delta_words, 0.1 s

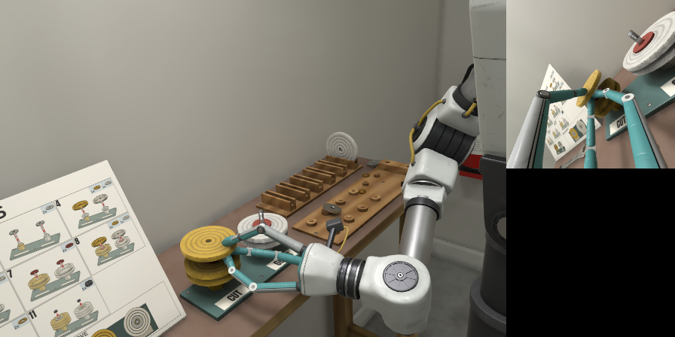R -87 426 646, -88 0 47, 2 100 4, 4, tips 0 -14 198, 3 4 199, -5 4 198. Base. Camera 515, -4 39 92, 99 10 0

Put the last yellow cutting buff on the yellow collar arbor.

R right 1 up 1 away 1 tipaway 0 open 8t500516494i481487490m518488491
